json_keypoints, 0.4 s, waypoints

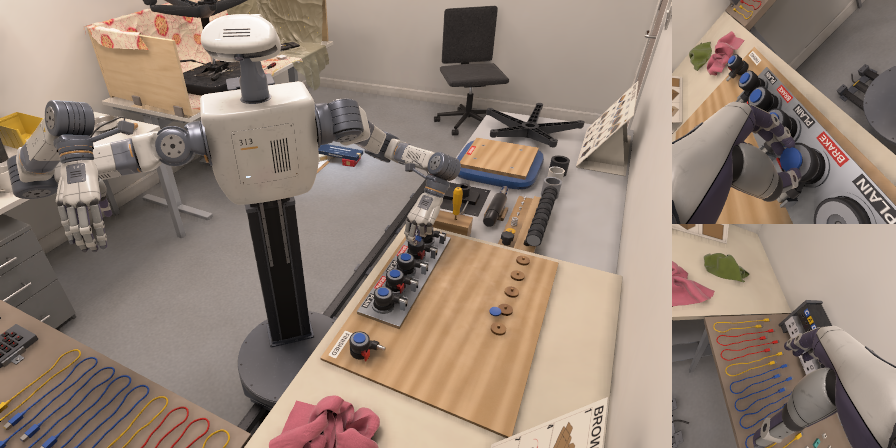R 379 -365 416, 0 0 -100, 100 0 0, 96, tips 15 -12 123, 21 106 124, 4 106 125, -13 107 122, -28 104 102. L 213 399 91, -2 1 -100, -59 81 2, 23, tips 15 -28 124, 24 -66 125, 6 -65 125, -10 -43 56, -22 -42 51. Base. Camera 1268 -71 959, -80 17 -58, 25 97 -5
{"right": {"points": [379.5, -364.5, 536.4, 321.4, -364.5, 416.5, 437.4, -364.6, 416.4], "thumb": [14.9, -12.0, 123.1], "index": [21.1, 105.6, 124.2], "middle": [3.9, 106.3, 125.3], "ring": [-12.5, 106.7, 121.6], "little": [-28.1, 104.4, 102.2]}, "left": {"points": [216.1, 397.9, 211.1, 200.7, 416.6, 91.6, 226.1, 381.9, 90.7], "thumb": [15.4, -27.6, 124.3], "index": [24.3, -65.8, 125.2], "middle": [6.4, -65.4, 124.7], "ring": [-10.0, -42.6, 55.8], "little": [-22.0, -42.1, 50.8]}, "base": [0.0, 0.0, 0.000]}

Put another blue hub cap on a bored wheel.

{"right": {"points": [379.6, -364.5, 536.4, 321.5, -364.5, 416.5, 437.5, -364.5, 416.4]}, "left": {"points": [216.6, 397.7, 203.1, 204.9, 410.9, 83.5, 222.1, 387.5, 82.8], "thumb": [16.0, -30.9, 123.9], "index": [23.7, -63.9, 125.3], "middle": [6.4, -63.4, 124.2], "ring": [-10.0, -42.4, 56.3], "little": [-21.6, -42.1, 50.8]}, "base": [0.1, 0.0, 0.000]}
